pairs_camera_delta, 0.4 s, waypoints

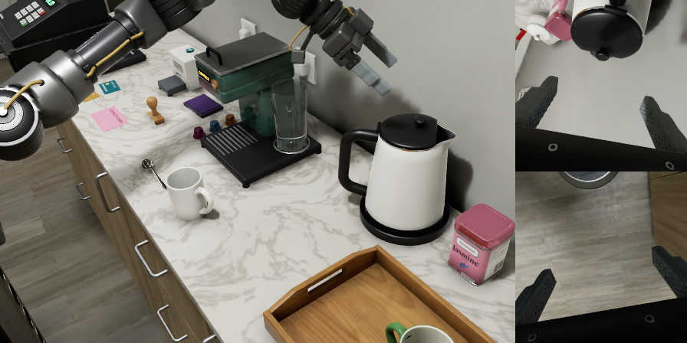R -464 141 512, 9 79 61, 84 -39 38, 110. L 224 -173 879, 75 62 21, 30 -61 74, 94. Camera 1649, -9 -79 -61

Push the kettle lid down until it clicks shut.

R: position x=+1 y=+0 z=+0 | L: position x=-30 y=-28 z=-11 rotation rx=+0.1 ry=+0.0 rz=+0.7 grip=+6
